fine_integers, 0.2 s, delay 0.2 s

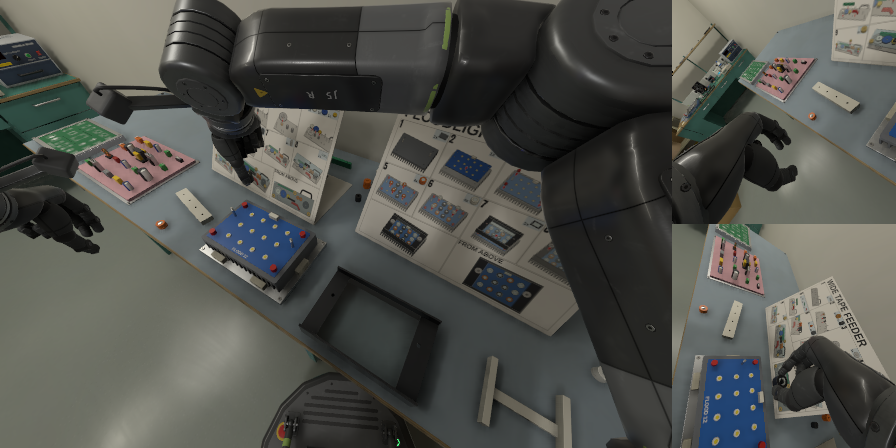R 474 207 192, 0 0 -100, 88 48 0, 8, tips 15 29 124, 16 60 126, 6 45 63, -10 43 56, -22 41 51. L 346 451 142, 1 2 -100, -77 -64 -2, 32, tips 15 -23 124, 23 -70 126, 6 -70 125, -10 -40 66, -22 -40 59. Base. Head 4 42. Camera 148 10 452, 64 5 -77, 7 -100 -1
47448,20720,19215,16022,27010,-56,787,1513,2945,12430,1607,5988,12589,608,4475,6304,-998,4321,5582,-2176,4139,5117,34640,45101,14215,-28260,13207,-75,3202,1473,-2318,12415,2331,-7016,12568,625,-7024,12549,-984,-3992,6591,-2157,-3961,5910,0,0,0,707,7316

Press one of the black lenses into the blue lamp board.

47462,20674,9919,15224,27484,38,0,1639,4132,12134,1716,4867,12195,603,4481,6301,-1029,4263,5594,-2111,4060,5200,34636,45096,14204,-28248,13198,-74,3178,1455,-2395,12470,2328,-7021,12566,624,-6984,12545,-988,-3984,6588,-2134,-3960,5883,-1,7,-2,716,7313
